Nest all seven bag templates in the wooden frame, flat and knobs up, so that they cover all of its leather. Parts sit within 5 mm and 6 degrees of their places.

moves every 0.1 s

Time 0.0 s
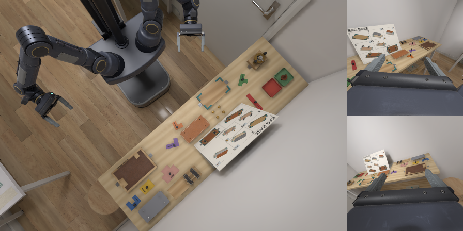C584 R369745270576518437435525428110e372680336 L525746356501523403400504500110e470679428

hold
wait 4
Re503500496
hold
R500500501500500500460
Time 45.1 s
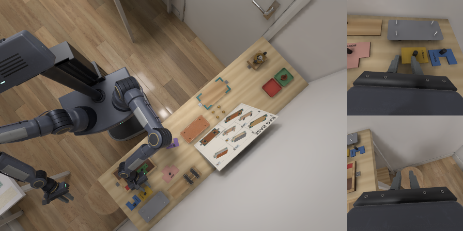C584 R357792155535567435412500453022e300699239 L463814166544566440419500441032e487734246

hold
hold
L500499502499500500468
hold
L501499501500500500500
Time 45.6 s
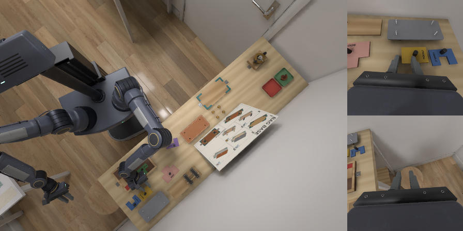C584 R357793155535567435412500453022e300699239 L463815166544566439419500441032e487735245

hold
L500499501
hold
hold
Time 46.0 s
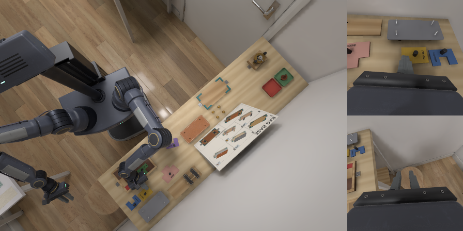C584 R357793155535567435412500453022e300699239 L463815166544566439419500441000e487735245

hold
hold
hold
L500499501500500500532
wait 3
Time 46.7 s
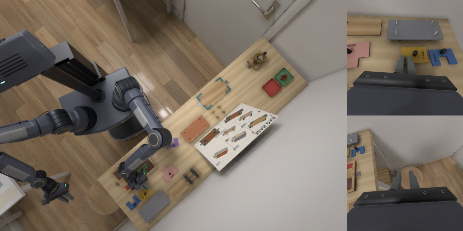C584 R357793155535567435412500453022e300699239 L463815166544566439419500441008e487735245

hold
hold
L498488506
L492469514
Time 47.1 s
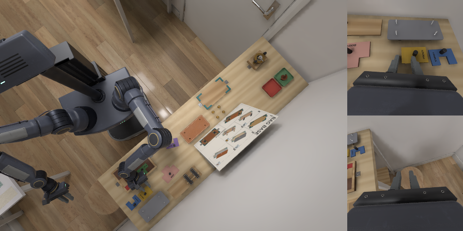C584 R357793155535567435412500453022e300699239 L463815166544566440419500441032e487733246

L490466516
L494482509
hold
hold
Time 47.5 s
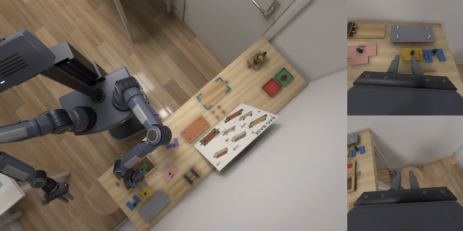C584 R356792156535567435412500453022e300699239 L459804171544566439419500441032e487727249

hold
L499496498
L497494492
L495495484
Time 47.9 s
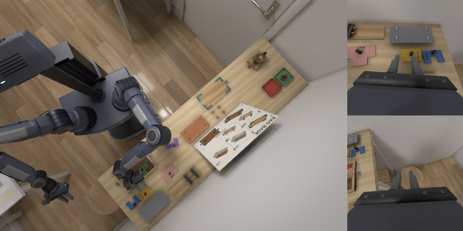C584 R357792155535567435412500453022e300699239 L459803169544566439419500441032e486727248

L494498479
L496502483499500500500
L500505490
hold
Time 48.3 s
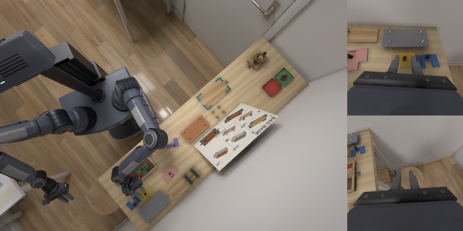C584 R356793155535567435412500453022e300699239 L457804161545566439419500441032e482730244

L500500500
hold
hold
L504506498
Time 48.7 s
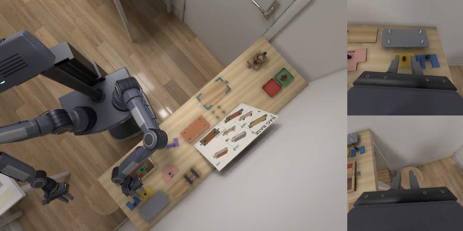C584 R356793155535567435412500453022e300699239 L457804161545566439419500441032e482730244

L506513495e502513496
L507518493e501517494
L506519493e500516494
L505516495
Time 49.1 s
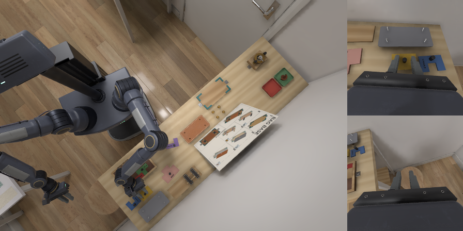C584 R357792155535567435412500453022e301699239 L460812157545566439419500441032e483736242

L504511497
hold
L501500501
hold
L500499501500500500468
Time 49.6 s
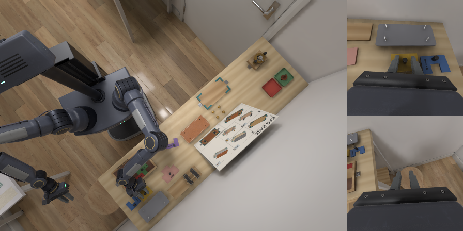C584 R356792155535567435412500453022e301699239 L461815156545566439419500441032e483738241

hold
hold
hold
hold
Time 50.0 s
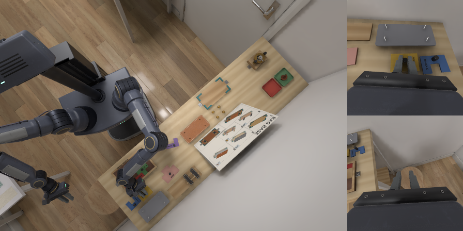C584 R357793155535567435412500453022e301699239 L461815156545566439419500441013e482738241

hold
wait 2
L501489501500501500500
L500478503500503500500
L496474512500512500500
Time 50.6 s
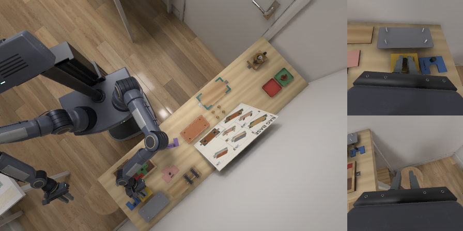C584 R357793155535567435412500453022e301699239 L461810156543566438418500442013e483735243

L491475521500522500500
L489482528500527500500
L488490530500528500500
L487494529500529500500
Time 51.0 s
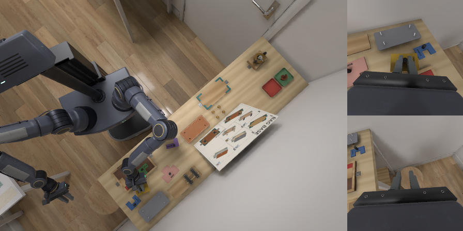C584 R357792155535567435412500453022e301699239 L457803166522566428404501471013e495725257

L488496527500529501500
L489498528500530501500
L489499528500530500500
L488500528500530500500
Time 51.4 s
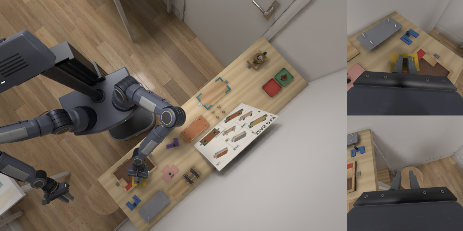C584 R357792155535567435412500453022e301699239 L451802179485566426402500521013e503719271

L488500528500530500500
L488501529500529500500
L488501530500529500500
L487502531500528500500
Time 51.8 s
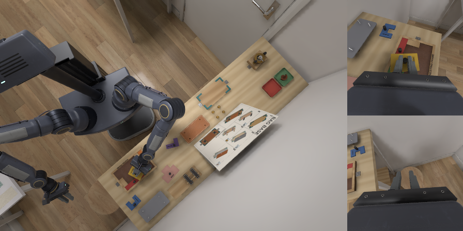C584 R357792155535567435412500453022e301699239 L445802191454565440421501561013e500711277

L488505530500525500500
L490511526501519501500
L493517519501513501500
L496518510500507500500
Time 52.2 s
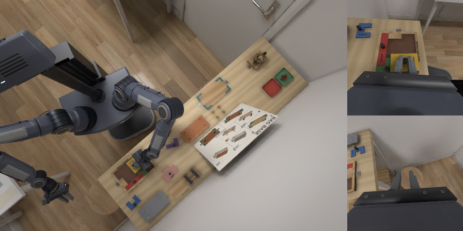C584 R357792155535567435412500453022e301699239 L441807202439565456442500581013e500711276

L499515503
L500508501
hold
hold
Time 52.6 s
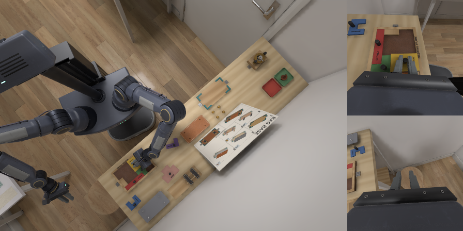C584 R357792155535567435412500453022e301699239 L441811203438565457444500583013e502715275

hold
L500501500
L500503500
L501503501
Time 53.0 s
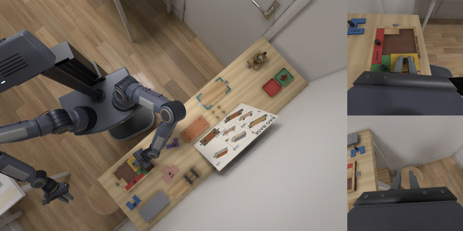C584 R357792155535567435412500453022e301699239 L441812202438566457443500582013e502716274

L501503501
L500503501
L500503502
hold
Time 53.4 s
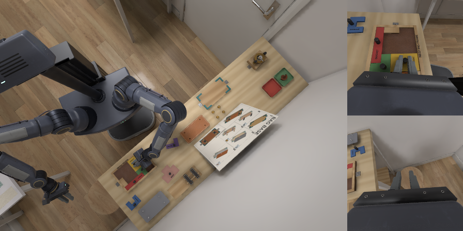C584 R357792155535567435412500453022e301699239 L441814203438565457443500582013e503717274

hold
hold
L500500501500500500510
L500500501500500500509
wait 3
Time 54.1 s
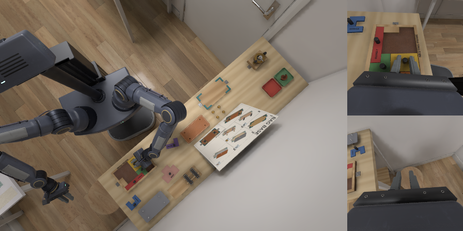C584 R357793155535567435412500453022e301699239 L441814203438566457443500582022e503717274

hold
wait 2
L503491503
L507482506500498500500
L519476512500493499500
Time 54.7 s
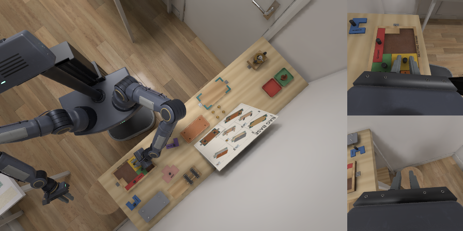C584 R357792155535567435412500453022e301699239 L442811203438565457443500582022e502713276

L532475520500487499511
L543481525500481500500
L550488529501476500500
L552494529501474500500
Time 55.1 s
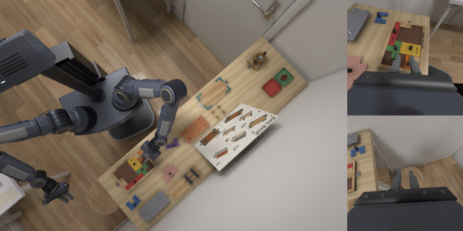C584 R357792156535567435412500453022e301699239 L460802214453566442422500563032e503704298

L552497529501473499500
L552499529501473499500
L552500530500474500500
L552501530500475500500
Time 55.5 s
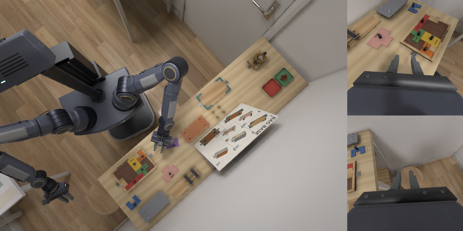C584 R357792156535567435412500453022e301699239 L483801226480567429404500527033e505706322

L552501529500477500500
L545501525500482500500
L536503519500488500500
L520506508500494500500
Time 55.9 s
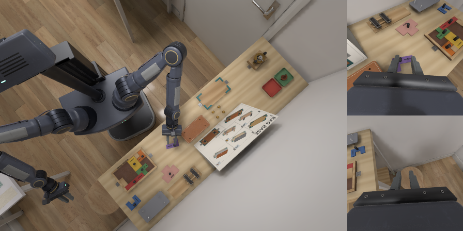C584 R357792156535567435412500453022e301699239 L502802237500568426400500500033e504710338

L509509501500497500500
L502506499
hold
hold
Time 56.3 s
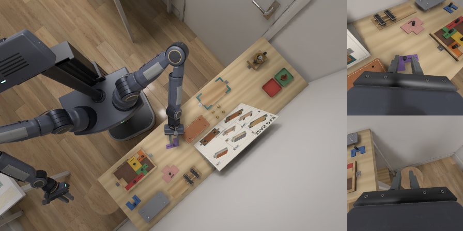C584 R357792156535567435412500453022e301699239 L505805237502568426400500498033e507716341

hold
hold
L500499500
hold
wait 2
